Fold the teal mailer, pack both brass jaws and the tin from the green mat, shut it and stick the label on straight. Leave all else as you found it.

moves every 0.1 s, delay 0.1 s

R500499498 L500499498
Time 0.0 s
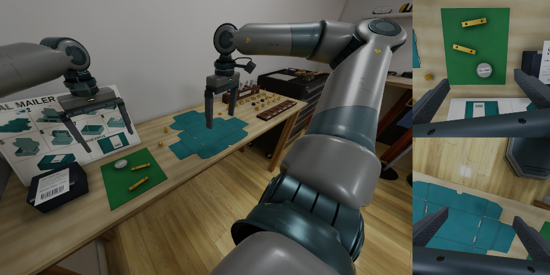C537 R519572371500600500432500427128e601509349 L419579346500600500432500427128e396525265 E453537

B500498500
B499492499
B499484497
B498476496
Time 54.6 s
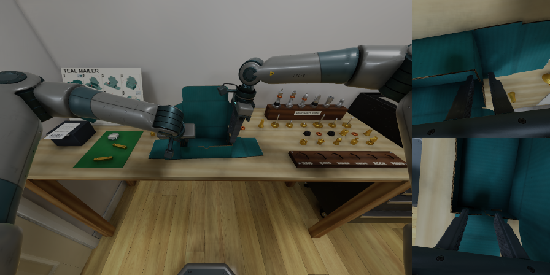C541 R531598364487599501498499600051e613520322 L478608368498583556400500497028e396535325 E500540

L500506489476500499500
L500506489476500499500e503498501
L500505489477500499500
L501503492483500500500
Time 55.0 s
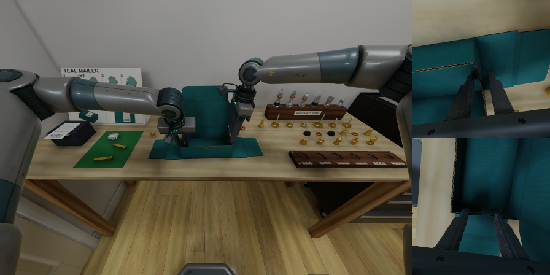C541 R531598364487599501498499600051e613520322 L478609365499594535400500496028e396535325 E500540

L501501495490500500500
hold
L500500499499500500472
L500500500
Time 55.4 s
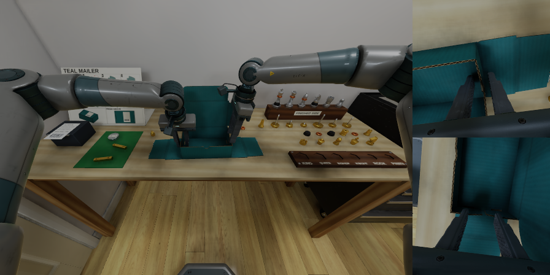C541 R531598364487599501498499600051e613520322 L478610364499597524400500496028e398535326 E500540

hold
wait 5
R500498500
R502489500500499500495
R509484502502492500500
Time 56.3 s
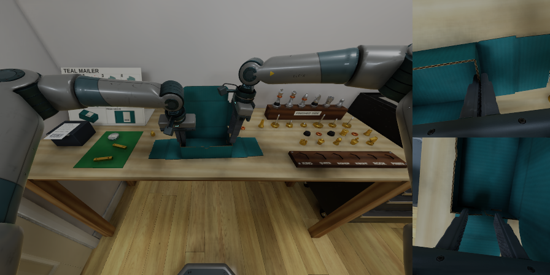C541 R531598364488599501499499600050e613520321 L478610364499597524400500496003e398535325 E500540

R516483503503485500495
R524487503504478499500
R528493503505475499495
R530499503505474498500
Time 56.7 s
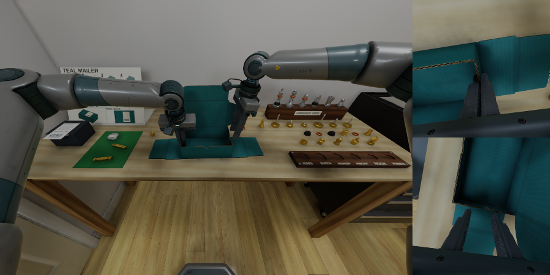C541 R536593365487599502482496598036e618520318 L478610363499597524400500496003e397534325 E500540

R530501503505474498496e520510491
R530502503504474498500e519510491
R530503503504474499495e519509490
R531503503504474499500
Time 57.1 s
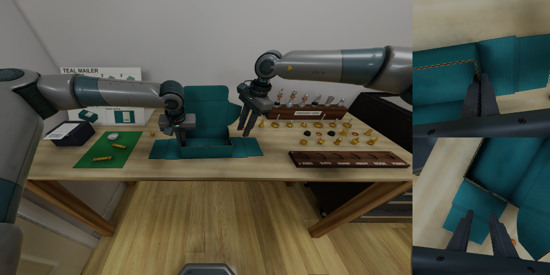C541 R546594366488599504455491589027e625523315 L478610363499597524400500496003e397534325 E500540

R531503503504474499496
R531502503505474498500
R531502503505474498495
R530503503505474498500
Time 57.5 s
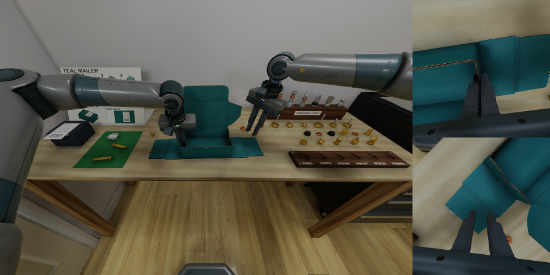C541 R554595367488599505434489574023e630525312 L478610363499597524400500496003e397534325 E500540

R530503503504474499496
R528504502504474499500 L499500499500500498500
R526506502504474499496 L499500499500500496500
R521510501505474498500e512511492 L499500499500500494500
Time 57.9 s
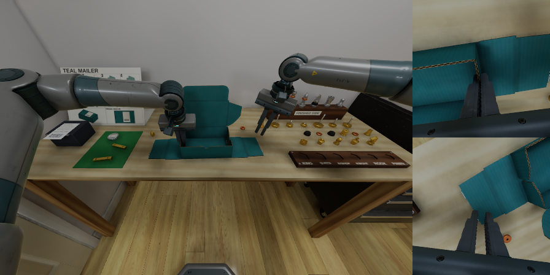C541 R565596369487599506414486549010e637530307 L478610363499597524400500496003e396535324 E500540

R515514501505474498497e509512495 L498500499500500493500
R508519500505474498500e506513498 L498500499500500493500
R503524500504474499495e503514501 L498500499500500494500
R499527500504474499500
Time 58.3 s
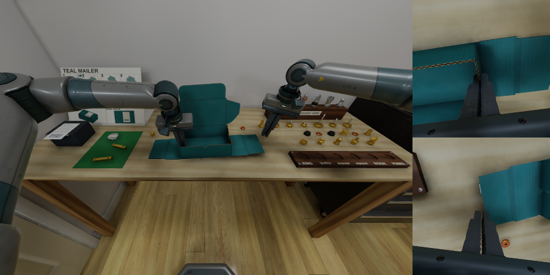C541 R570600369487599507404486525004e640533305 L478610363505597524400506496003e393537323 E500540

R497528499504476499500
R497520499503482499500
L500500500500500499500
hold
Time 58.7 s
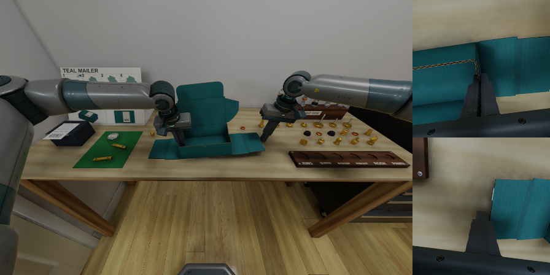C541 R569609369486599508401486498000e641538306 L477610363508597524401509496003e391537322 E500540

R499500499501499500500
hold
hold
hold
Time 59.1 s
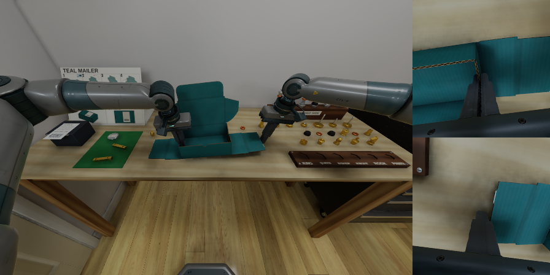C541 R569610369486599508401486495000e641538306 L478610364509597524401510496003e391537322 E500540

hold
hold
R499498499
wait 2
R495498499
R491497498
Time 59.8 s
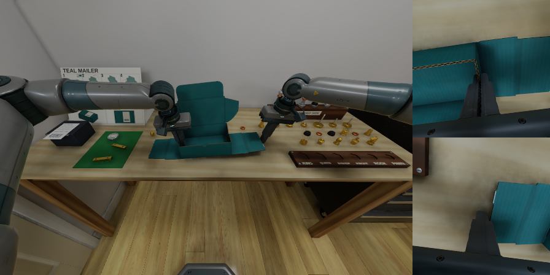C541 R569609369486599509401486495000e641538306 L478610364509597524401510496003e391537322 E500540

R490494498
R492488498
R491477498499500500500
R488467498
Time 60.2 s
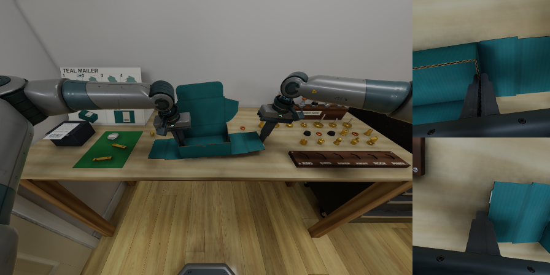C541 R567607369486599508401487495000e640537307 L477610364508597524401509496003e391537322 E500540

R483460498 L500500499500500500500
R478459498500499500520e484479509 L501500499500500501500
R476461498500500498500e480476511 L501500499500500503500
R475465498500500496526e476475513 L502500499500500504500
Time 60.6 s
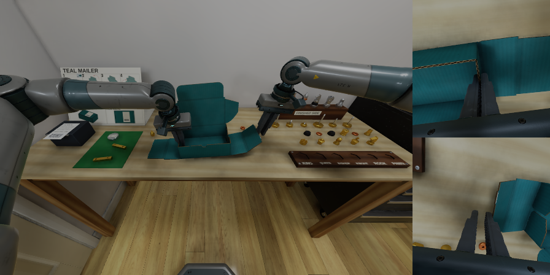C541 R563596369486599508401487495019e637532308 L477610364507597524400508496003e391537322 E500540

R474470498500500495500 L502500499500500504500
R471475498500500494520 L501500499500500504500
R467480498501500494500 L501500499500500504500
R463484498501500494508 L501500499500500504500
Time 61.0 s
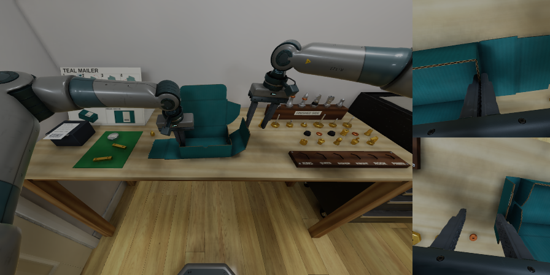C541 R555587369492599508400492495060e630525312 L478610364502597524400503497003e395536324 E500540

R459488497501500494500
R457493497500501494500e457484521
R457501497
R458510497
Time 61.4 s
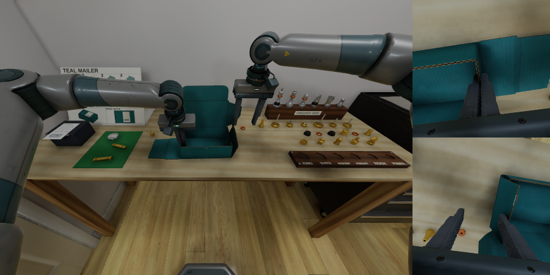C541 R542583368499600509400499496067e618519318 L478610363499597524400500497003e397535325 E500540

R462521497
R468529498
R478525498
hold
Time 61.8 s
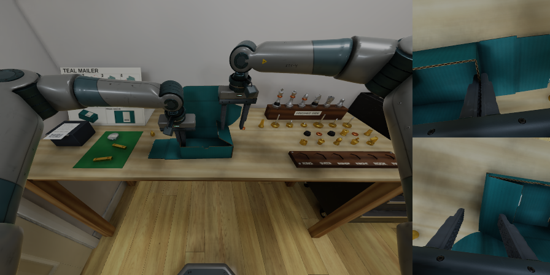C541 R530591368500600509400500496067e606520325 L478610363499597524400500497003e397535325 E500540

hold
hold
hold
R496512499
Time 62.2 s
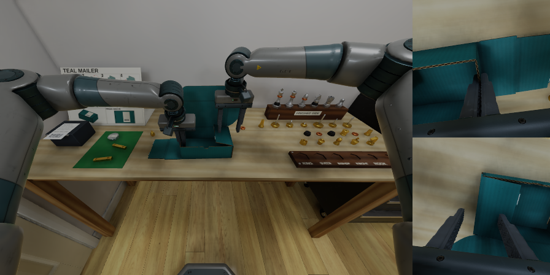C541 R528592367500600509400500496067e605521325 L478610363499597524400500497003e397535325 E500540

R492524499
R491534499e491516509
R493535499500501500487
R498532499
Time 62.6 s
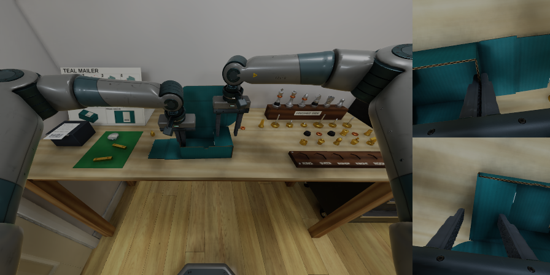C541 R526599367500600509400500496067e604524327 L478610363499597524400500497003e397535325 E500540

R503527499500501500486
R506520499500500500500
R507517499500500500488
R508511500
